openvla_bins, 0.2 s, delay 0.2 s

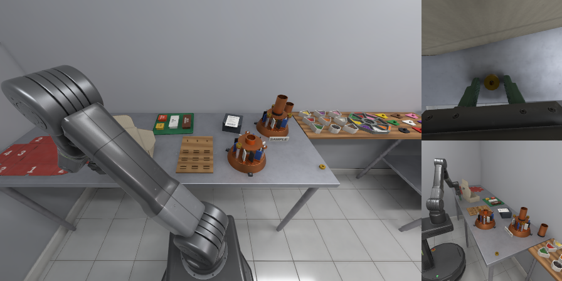R -469 160 756, -1 61 79, 100 -3 3, 43. Base. Head -6 42. Camera 646, 0 -74 -67

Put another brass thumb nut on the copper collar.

128 128 128 128 128 128 51 128 128 128 128 128
